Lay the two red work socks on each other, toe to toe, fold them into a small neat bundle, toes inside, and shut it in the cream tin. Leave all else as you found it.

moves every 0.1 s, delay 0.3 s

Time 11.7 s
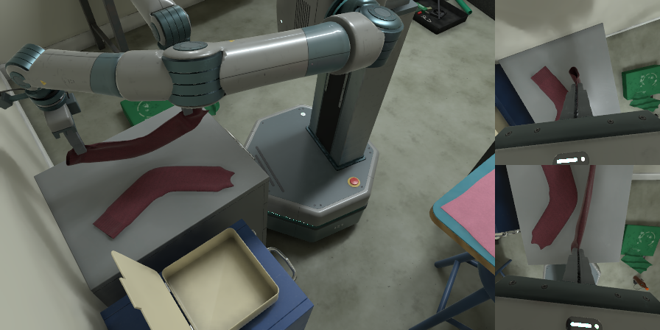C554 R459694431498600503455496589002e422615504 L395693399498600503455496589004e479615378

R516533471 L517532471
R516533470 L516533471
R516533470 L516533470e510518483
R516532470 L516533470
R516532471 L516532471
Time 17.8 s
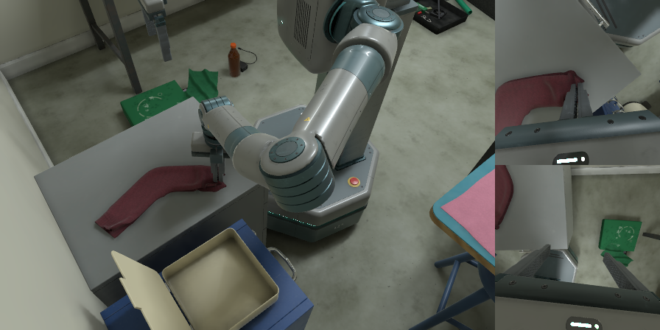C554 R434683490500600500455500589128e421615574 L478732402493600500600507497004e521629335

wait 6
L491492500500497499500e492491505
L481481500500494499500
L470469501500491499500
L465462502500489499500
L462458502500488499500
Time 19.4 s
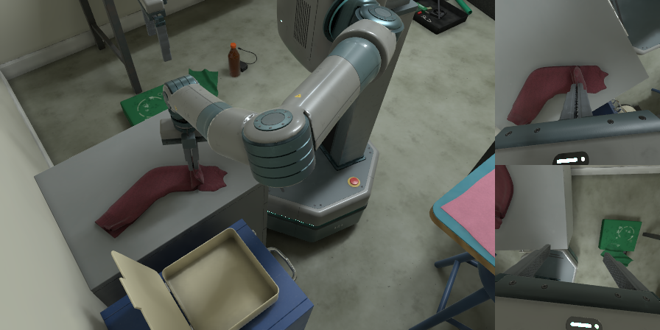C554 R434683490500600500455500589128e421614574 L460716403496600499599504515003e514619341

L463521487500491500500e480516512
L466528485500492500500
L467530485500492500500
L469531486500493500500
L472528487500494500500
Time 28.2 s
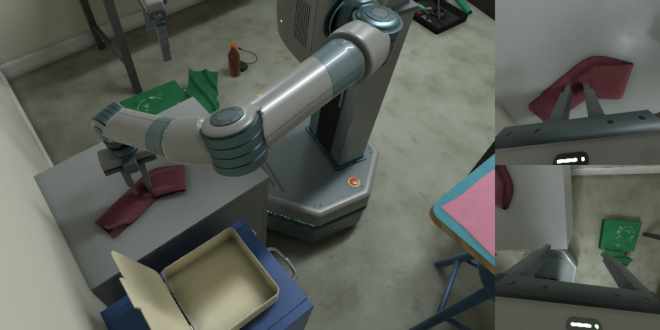C554 R434683490500600500455500589128e421614574 L425727391500600500592500540028e496630354

L478473461501475498510
L475485450502467497500
L474492448503465497504
L479496456502470498500
L485498466501477499500e485510515
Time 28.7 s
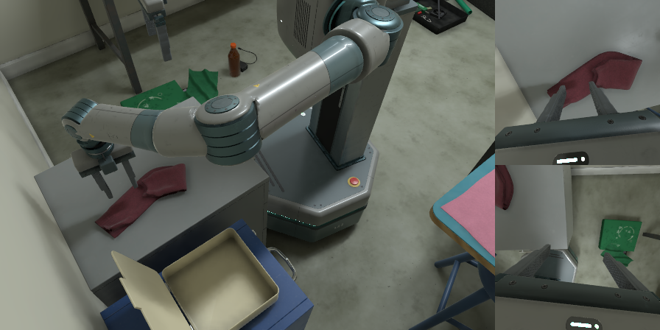C554 R434683490500600500455500589128e421614574 L416716382501600501586499551056e494626356

L491498480500486500500
hold
hold
hold
L501499500
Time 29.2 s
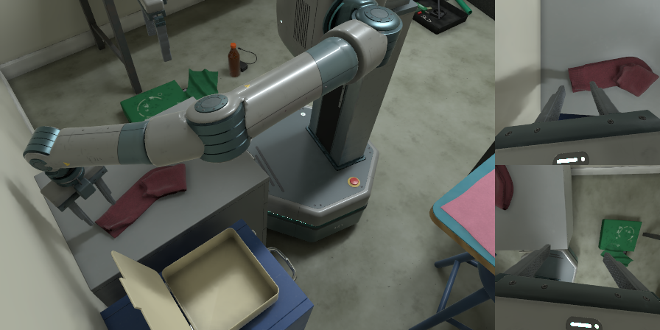C554 R434683490500600500455500589128e421614574 L407714366504600505560494580060e489630361

hold
L502507500
L503522502500501500500
L505534503
L505539503500502500500
L504536502
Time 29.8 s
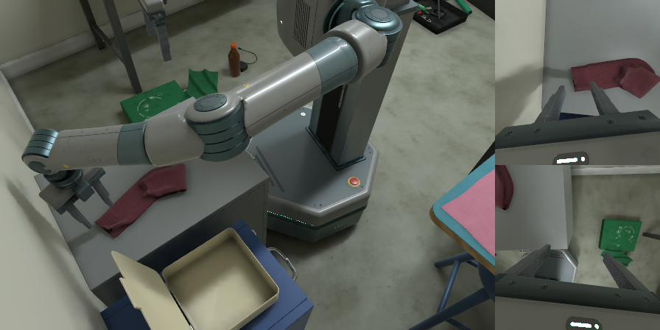C554 R434683490500600500455500589128e421614574 L407715365503600505559494581060e489630361

L503531502e493520507
L503523503500500500485
L504513505
L506505507500500500474
L508501508501500499500
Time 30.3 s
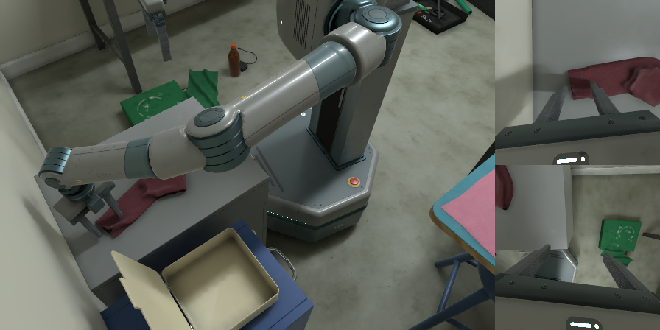C554 R434683490500600500455500589128e421614574 L408730366503600505560494580060e488638362

L508501508502500499490
L508501509503500498490
L508501509503500498490
L509501510502500498490
L508502508501500499495
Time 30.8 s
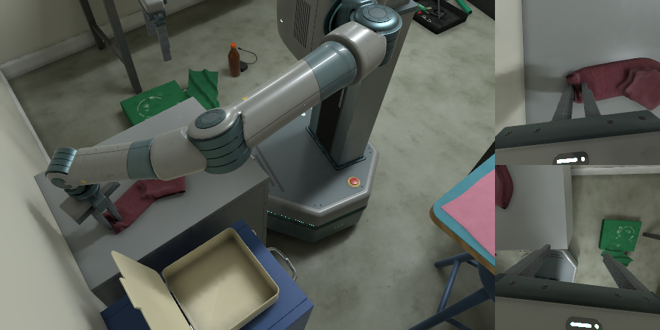C554 R434683490500600500455500589128e421614574 L410732368504600506560493580020e489639361

L506501506501500499495
hold
hold
L502501501500500500500
hold
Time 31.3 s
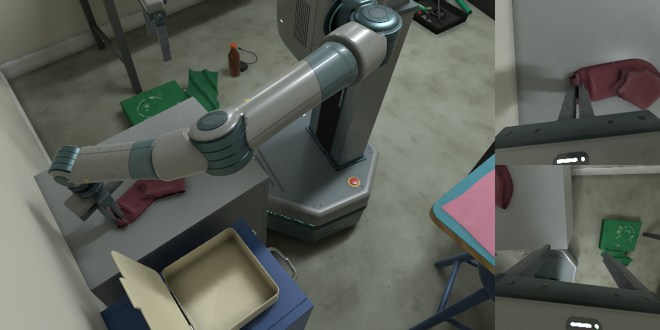C554 R434683490500600500455500589128e421614574 L412732371506599508560490580007e490639360

hold
L507492507500503501500
L513482515499506501500
Re499502499 L519470523499509502500e511473487
L521462528498510502500
L523460530498511502500
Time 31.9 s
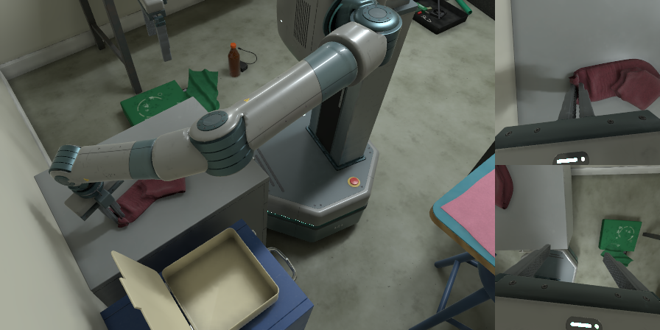C554 R434683490500600500455500589128e421614574 L413731372506599508560490579007e490639360

L525461531498512502500
L528465531498513502500
L530471532499513502500
L533485530499512501500e511484493
L535500527499511501500e510492493
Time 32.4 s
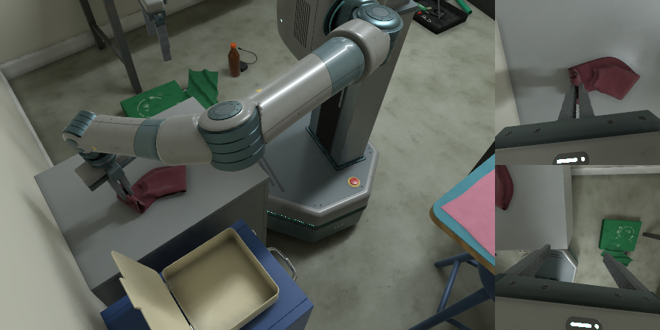C554 R434683490500600500455500589128e421614574 L422716384503600504572495569007e497624353

L535514523499509501500e507500494
L535522520499508501500
L534526519499508501500
L533527518499508501500
L529524516499507501500
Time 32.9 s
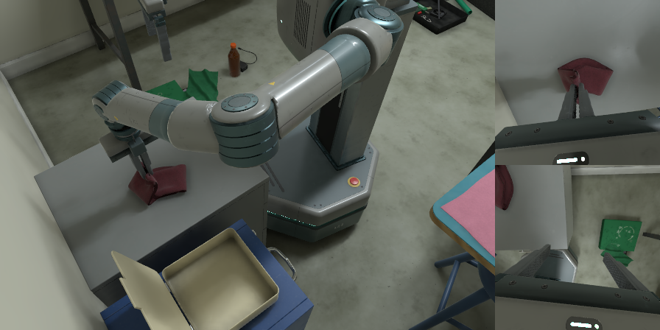C554 R434683490500600500455500589128e421615574 L434713394501600501582498558007e501620350

L524520513500506501517
L516513508
L509506504500502500500
hold
hold
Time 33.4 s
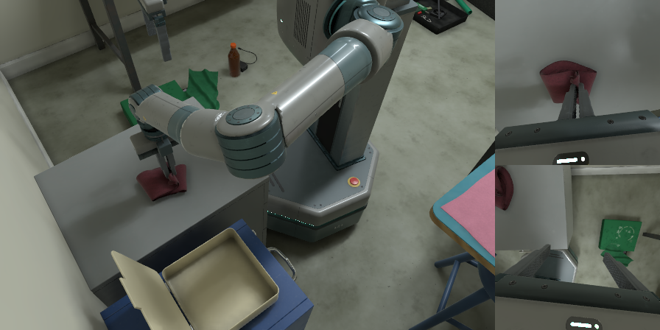C554 R434683490500600500455500589128e421615574 L446724401500600500587500549009e504624347

hold
hold
L511499506e500498500
L521499511500500500504e502496499
L527494514
L527487514500500500507
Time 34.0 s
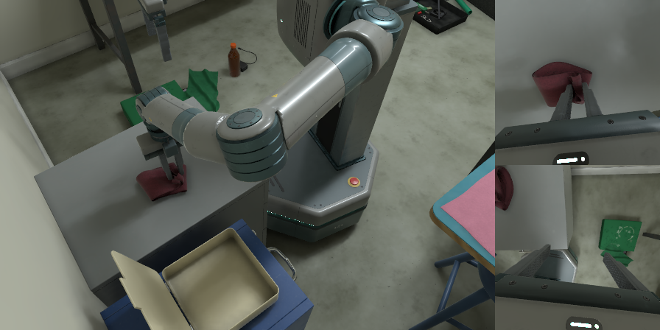C554 R434683490500600500455500589128e421615574 L448725402500600500588500547024e504625347

L518472510500499500500
L508462505500495500518
L497464500500482500500
L491474497501468500518e501484503
L486484494501457499500
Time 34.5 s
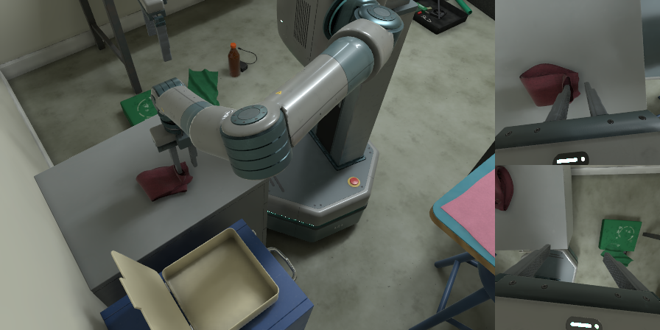C554 R434683490500600500455500589128e421615574 L457722407499600499588501548035e506621346

L482489493500452500519
L480490492500450500500
L478491491500449500518e493497506
L477492490500449500500e492496507
L478493491500450500514e491496508
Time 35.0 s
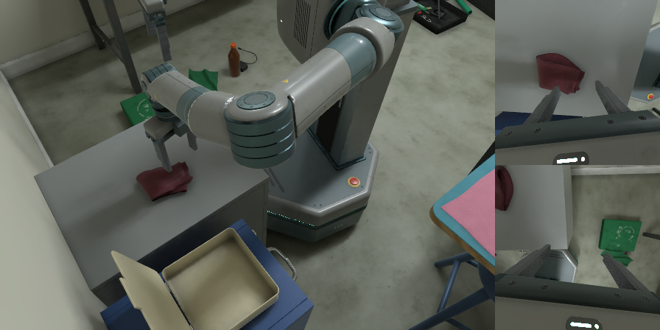C554 R434683490500600500455500589128e421615574 L453711406500600500560500580090e507615347

L479493491500453501500e492495508
L481493492500457501506
L485494493500467501500
L490496495500476500500
hold
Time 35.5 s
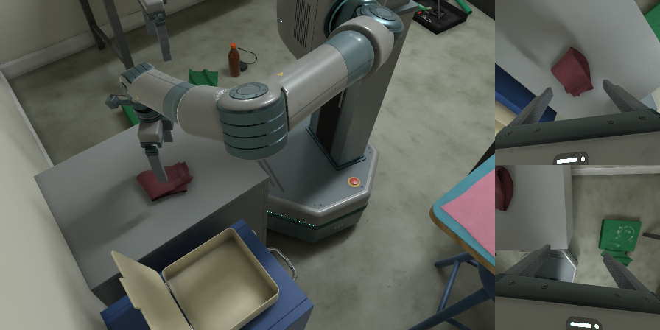C554 R434683490500600500455500589128e421615574 L444708402500600500492500600122e504613349

L498499499500494500500
L500499500
hold
hold
L504512502
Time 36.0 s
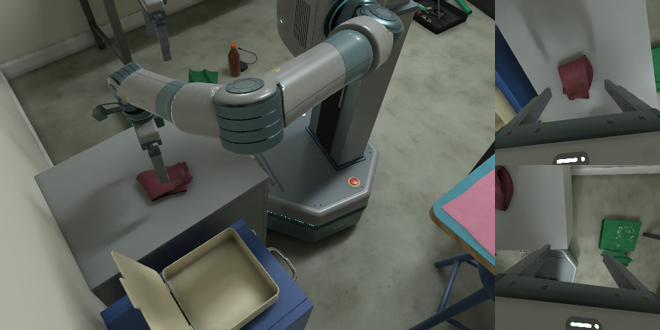C554 R434683490500600500455500589128e421615574 L439707400500600500460500592128e503612351

L507526503
L509538503e494520500
L509542503
L507540503
L505538502
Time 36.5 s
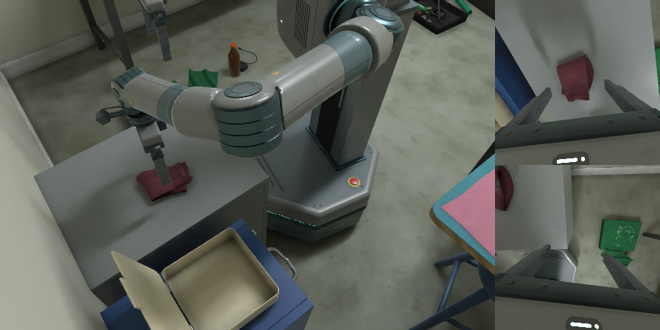C554 R434683490500600500455500589128e421615574 L440712401500600500459500591128e502614350

L502533501
L501528500500500501475
L500518499
L500509499500500500460
L499503499
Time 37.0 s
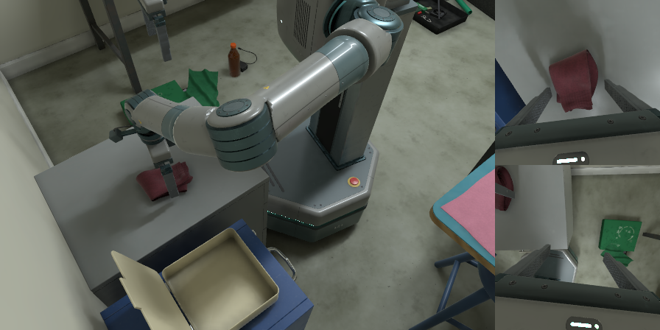C554 R434683490500600500455500589128e421615574 L442728402500600500459500591128e500623351

L498500499500500500490
L498500499500500500490
L498500499500500500490
L498500499500500500490
L498499499500500501490
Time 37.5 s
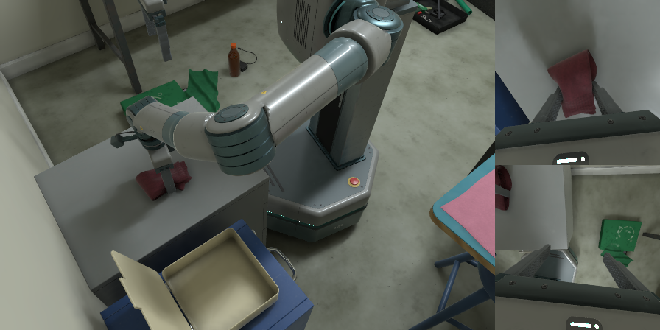C554 R434683490500600500455500589128e421615574 L442732401500600500460500591067e499626351

L499499499500500501490
L500499499500500500490
L500499499500500500490
L500500500500500500490
hold
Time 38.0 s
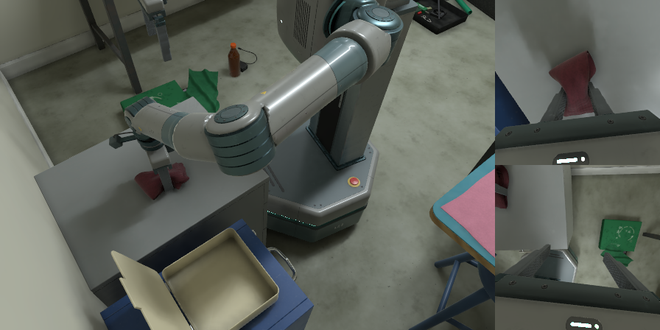C554 R434683490500600500455500589128e421615574 L441732401500600500460500591047e499626351

hold
hold
hold
L503486496e502491499
L505472492500499500500e509480495
L508456488
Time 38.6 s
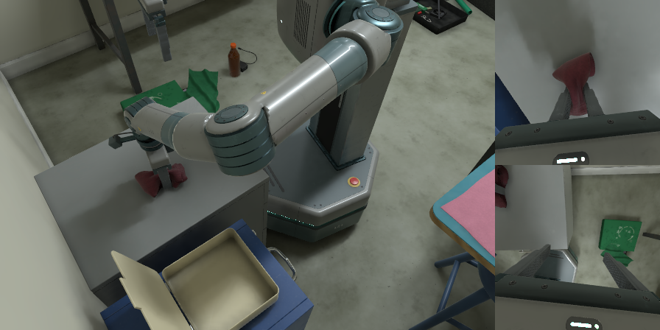C554 R434683490500600500455500589128e421615574 L440732401500600500460500591028e499627351

L511447484500498500500
L514445478500498500500
L519448470500497500500
L525458459500496500500e542479477
L532469448500496500500e550486473
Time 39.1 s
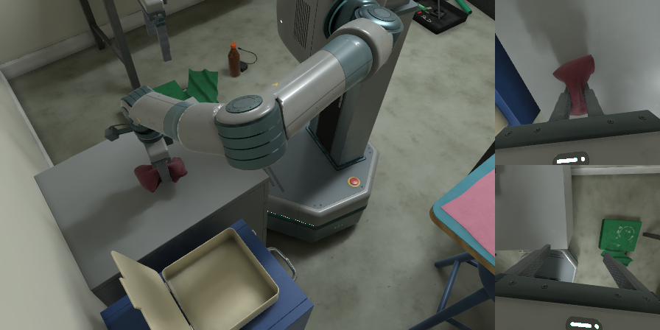C554 R434683490500600500455500589128e421615574 L443718396500600500458500591027e504619348

L537481439500495499500e556494471
L539489435500495499500e559502471
L540494433500494499500e559506474
L541496433499495500500e560508477
L541496433499495500500e558509481
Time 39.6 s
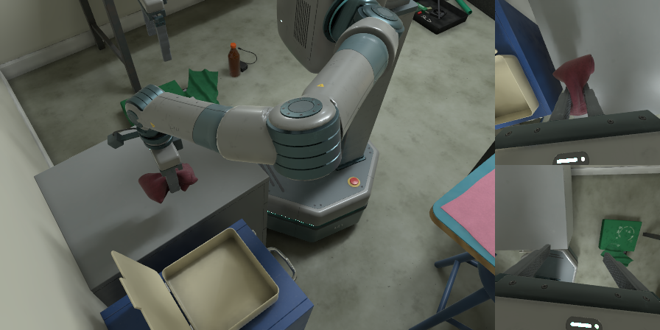C554 R434683490500600500455500589128e421615574 L454704377499600500453500588027e523610338

L540496433499495500500e557511484
L539497435499495500500e552511488
L538499437500495499500e547511491
L535500442
L531502448
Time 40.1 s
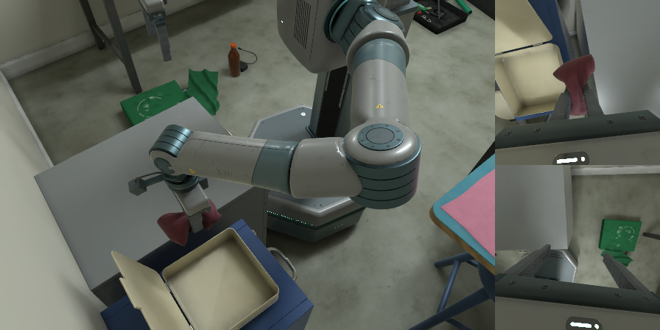C554 R434683490500600500455500589128e421615574 L470702349499600500447499585027e548613328

L527503457499499500500
L521503467
L513502480
hold
L502499497
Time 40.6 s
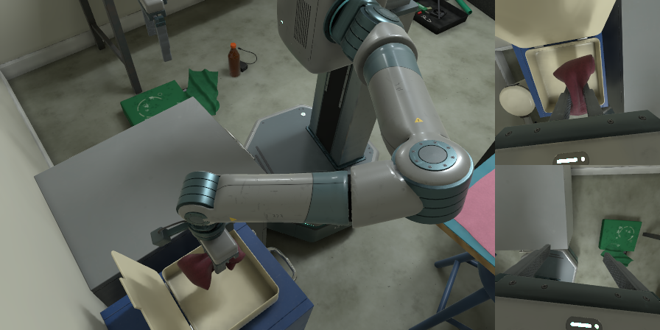C554 R434683490500600500455500589128e421615574 L483703326499600501444499583027e566619325

hold
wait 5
L500498501
hold
hold
L499509501500499500500
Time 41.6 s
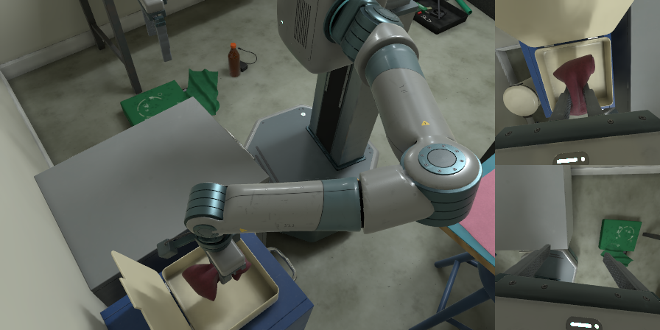C554 R434683490500600500455500589128e421615574 L485704323500600500443500582027e569620324

L498521500e490502500
L498530500e489508499
L499532500500499500500e490511499
L500532501e493518498
L500532501
L500529501
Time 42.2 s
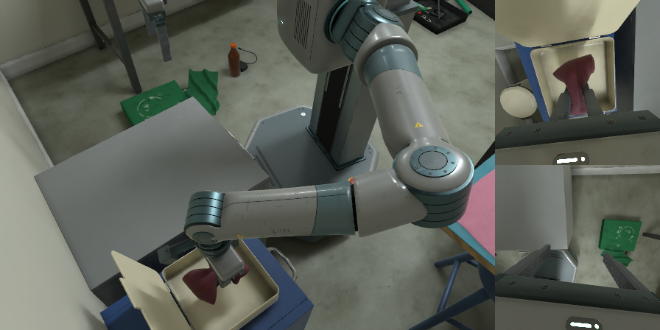C554 R434683490500600500455500589128e421615574 L484710322500600500443500582027e568621324

L500526500499500500540
L500517501499500500540
L501508501500500500540
L501502501500500501511
hold
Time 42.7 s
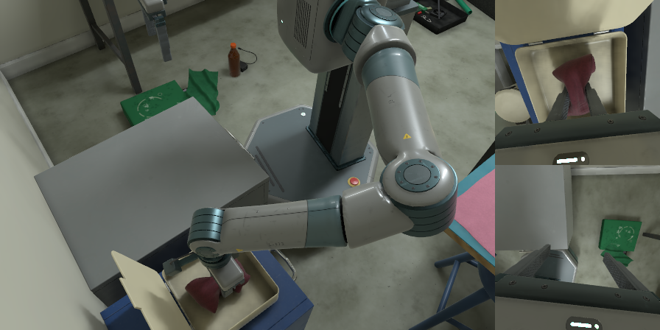C554 R434683490500600500455500589128e421615574 L484723322500600500442500582050e565627324

hold
hold
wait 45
L500484501500500500503
L500469501500500500508
L500451501
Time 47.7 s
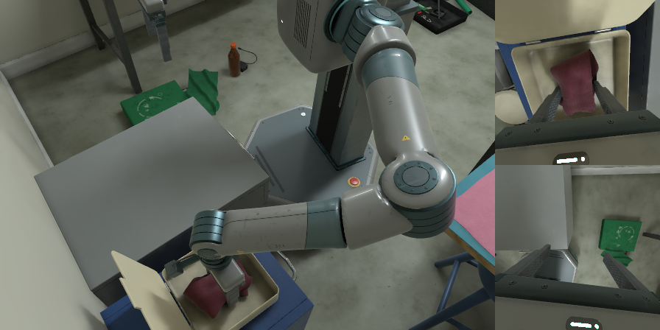C554 R434683490500600500455500589128e421615574 L484725322499600500442500582076e565628324

L499442500e505480502
L495434496497500503500
L490431493495500506500
L483427488492500510500
L478425485490500514500
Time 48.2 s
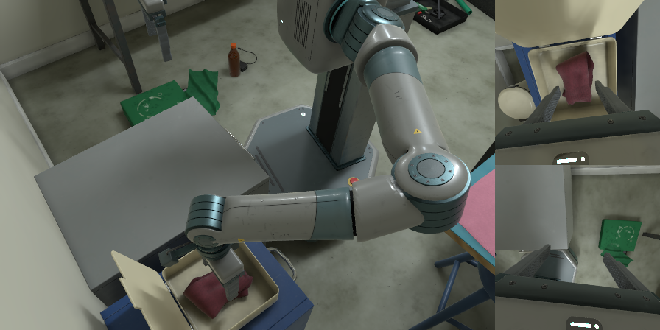C554 R434683490500600500455500589128e421615574 L484709322499600500442500582084e568624324

L475423483489500516500e509481503
L473423482488500517500e507482503
L472424480487500517500e504480504
L470428479487500517500
L466440476490500513500
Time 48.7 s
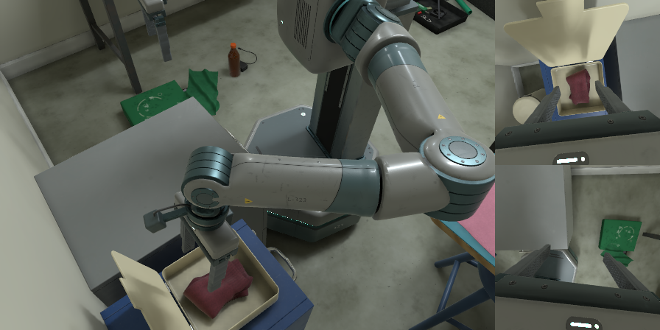C554 R434683490500600500455500589128e421615574 L476679316482598488442500582084e573617325

L463455474494500508500
L465472476
L470485480
L481492487
hold
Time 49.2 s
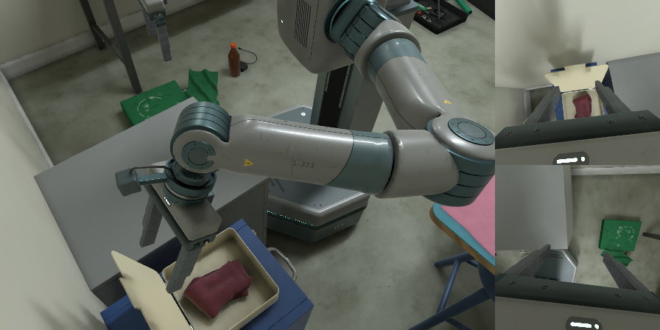C554 R434683490500600500455500589128e421615574 L461654306465590475442500582084e568608327

hold
hold
L500499501
hold
hold
L497507499
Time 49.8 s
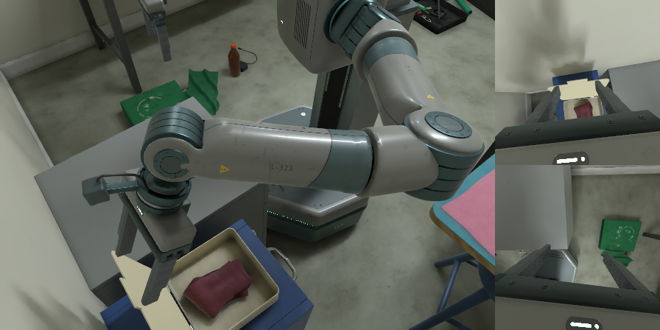C554 R434683490500600500455500589128e421615574 L456652302464590475442500582084e564607327

L494515497500500500497
L492520496e491505499
L492520495500500500497e492503500
L493519495
L494516496
L496510498
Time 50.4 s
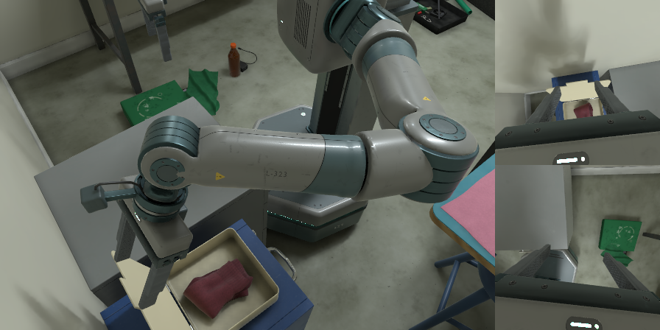C554 R434683490500600500455500589128e421615574 L454656301464590475442500582081e562608327

L498505500
hold
L500499501500500500496
hold
L501498501500500500496
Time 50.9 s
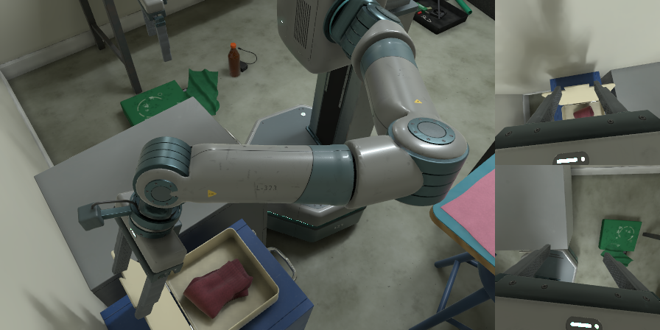C554 R434683490500600500455500589128e421615574 L452662299464590475442500582078e560610327

hold
L501498501499500501496
hold
L500499501500500500496
hold
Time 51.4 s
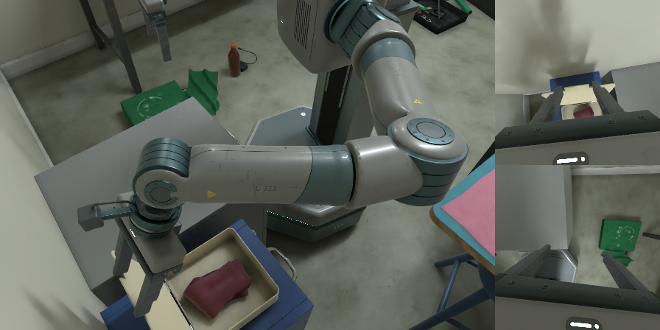C554 R434683490500600500455500589128e421615574 L452663299464590475442500582071e560610327

L500499501500500500496
hold
L501499501500500500496
hold
hold
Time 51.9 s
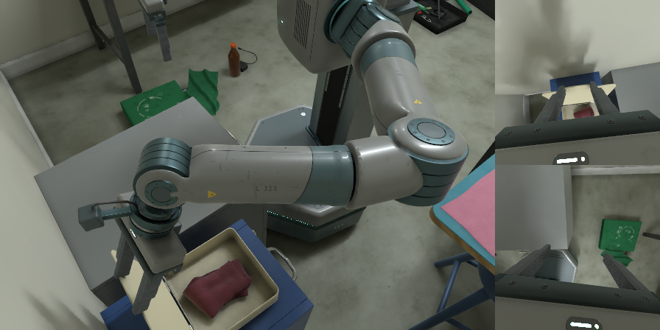C554 R434683490500600500455500589128e421615574 L451663299464590475442500582060e560610327

hold
hold
hold
L502499501
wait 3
L513496509
L525493518
L539492529
L548494535
L553498539e547511499
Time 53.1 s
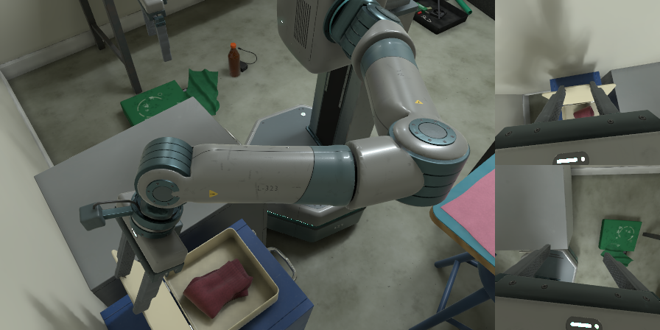C554 R434683490500600500455500589128e421615574 L452662300464590475442500582060e561610327

L554504540
L554510540
L553517539
L551524537
L548530535
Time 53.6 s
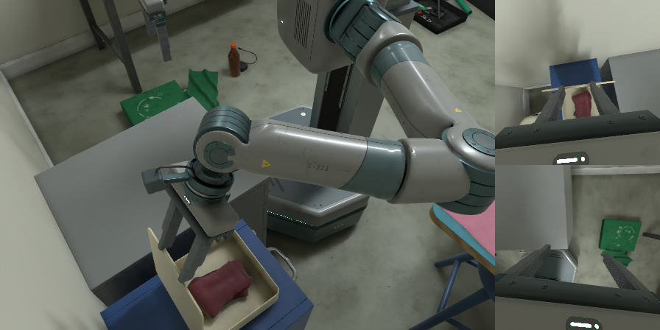C554 R434683490500600500455500589128e421615574 L471661313464589474442500581060e580615326

L545537533
L541543531
L537549528
L532553524
L526552520
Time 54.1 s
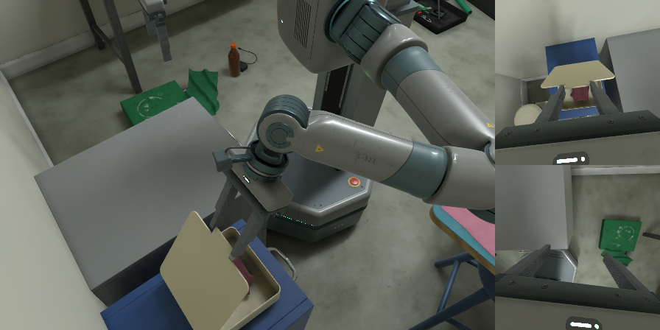C554 R434683490500600500455500589128e421615574 L492672327464589474442500582060e598626327

L521549516
L516545512
L512542509
L509538507
L507533506500500500514
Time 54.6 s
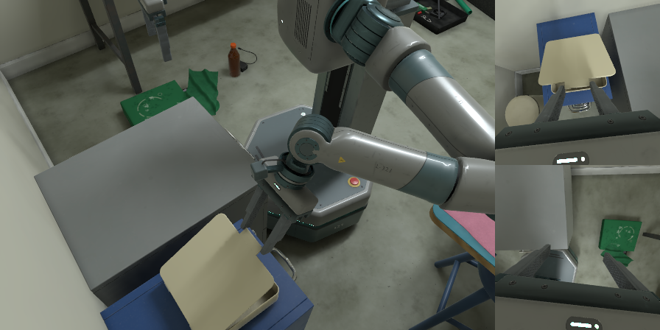C554 R434683490500600500455500589128e421615574 L504693336464590474442500582060e610636331

L505522504
L503511503
hold
L500498501
L498488499501500498500
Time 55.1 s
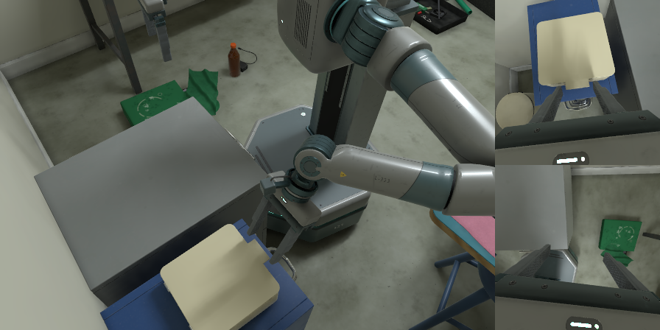C554 R434683490500600500455500589128e421615574 L508708339464590474442500582074e613638332

L494480496503500495496
L487482490509500487500
L480491486513500481496e443473481
L479500487514500481500e439473482
L483507490511500485496e450478487
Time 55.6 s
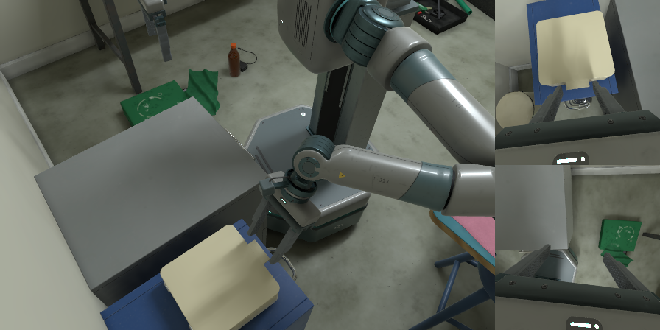C554 R434683490500600500455500589128e421615574 L507707338466591475442500582070e612638332

L491512495507500491500
L496515498
L499518499
L500517500
L500512500
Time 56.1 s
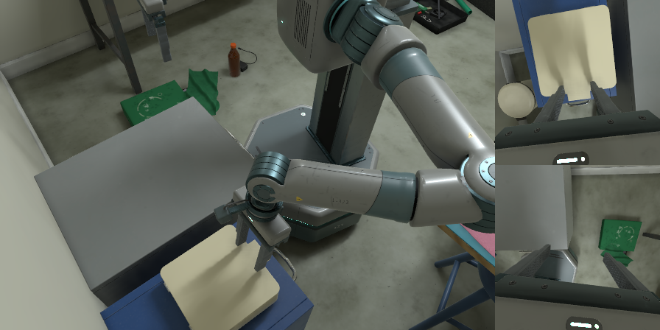C554 R434683490500600500455500589128e421615574 L500707334487599491442500582062e593629326

L500507500499500500497
L500504500500500500497
hold
hold
hold
